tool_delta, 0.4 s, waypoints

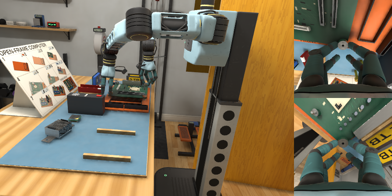R 29 340 1185, 6 100 6, -71 0 71, 21, tips 19 -18 131, 19 19 131, -19 15 131, -19 -15 131. L -185 340 980, -9 100 -1, 12 0 -99, 21, tips 19 18 131, 19 -19 132, -19 -16 131, -19 16 131. Base. Camera 396, 2 35 94, 100 -6 0

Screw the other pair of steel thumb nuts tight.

R506487500508500593483t500508497i500486495m500488496r500512496 L506487499508500593483t500491497i500515494m500512495r500488495 B500500500
